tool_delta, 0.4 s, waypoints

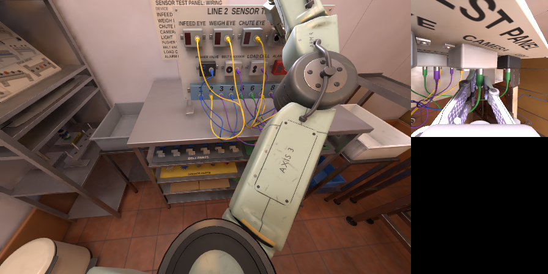R 302 98 611, 60 74 31, 76 -64 6, 13. Base. Head 10 45. Camera 1313, 0 71 71, 100 0 0

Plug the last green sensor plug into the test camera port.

R500500500500500500516 B500500500 E500500
